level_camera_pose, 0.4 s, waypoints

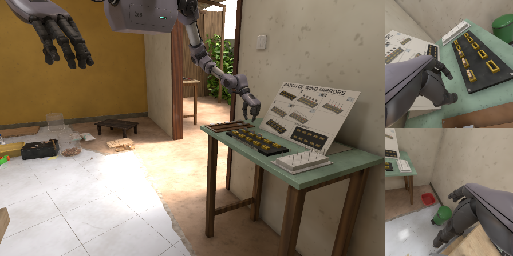R -271 9 506, 7 98 17, 89 1 -45, 96, tips 15 -12 123, 26 105 124, 5 106 125, -16 106 122, -40 102 103. L 320 322 1198, 4 100 0, -58 2 82, 22, tips 15 -21 124, 23 -72 126, 5 -44 74, -11 -40 66, -27 -38 59. Base. Camera 384, 0 30 95, 100 -1 0
R432502376507598517589501455096t500500500i500500500m500500500r500500500l500500500 L580581549504600500442502582022t500500500i500500500m500500500r500500500l500500500 B500500500

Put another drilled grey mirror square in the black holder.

L579584571461590482444492582022r500500499
